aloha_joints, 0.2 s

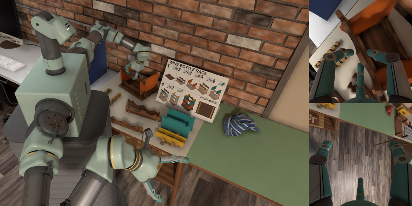R joints 53 82 -25 141 113 -92 137, 408 -306 397, 61 26 -75, 56 -81 18, 142, tips 0 -82 147, 71 41 147, -71 41 147. L joints 96 86 -117 102 -145 113 28, 278 614 159, -31 34 -89, 70 71 3, 38, tips 0 27 146, 24 -13 146, -24 -13 145. Torso joints 497. Base. Camera 323 -710 1020, 7 76 -64, 100 -4 6
[1.670, 1.506, -2.047, 1.786, -2.537, 1.973, 0.483, 0.27, 0.000, 0.027, 0.146, 0.024, -0.013, 0.146, -0.024, -0.013, 0.145, 0.923, 1.424, -0.434, 2.463, 1.966, -1.607, 2.390, 1.00, 0.000, -0.082, 0.147, 0.071, 0.041, 0.147, -0.071, 0.041, 0.147, 0.497, 0.000, 0.000, 0.000]

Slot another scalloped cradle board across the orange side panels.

[1.689, 1.516, -2.037, 1.794, -2.556, 2.013, 0.451, 0.28, 0.000, 0.027, 0.146, 0.024, -0.014, 0.146, -0.025, -0.014, 0.146, 0.922, 1.425, -0.434, 2.463, 1.966, -1.607, 2.390, 1.00, 0.000, -0.082, 0.147, 0.071, 0.041, 0.147, -0.071, 0.041, 0.147, 0.497, 0.000, 0.000, 0.000]
